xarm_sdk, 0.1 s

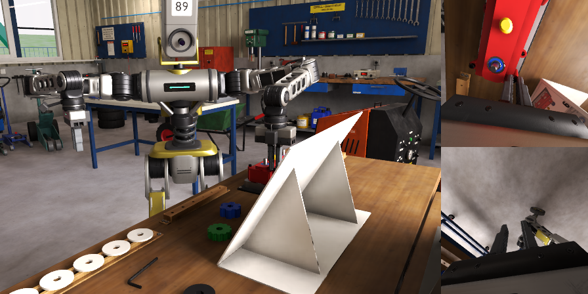R 330 -330 132, 1 0 -100, -89 -45 -1, 28. L 480 279 83, 0 0 -100, 56 83 0, 8. Base. Camera 1502 28 412, -96 8 -25, 9 100 -2
right.set_servo_cartesian([329.8, -329.8, 131.9, -179.6, 0.1, -63.0])
right.set_gripper_position(215)
left.set_servo_cartesian([480.3, 279.2, 82.9, -180.0, -0.1, 146.1])
left.set_gripper_position(64)
base.move(0.0, 0.0, 0.0)

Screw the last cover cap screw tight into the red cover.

right.set_servo_cartesian([329.9, -329.8, 131.8, -179.6, 0.1, -63.0])
left.set_servo_cartesian([481.1, 280.4, 83.9, -180.0, -0.1, 117.6])
left.set_gripper_position(0)
base.move(0.2, 0.0, 0.0)
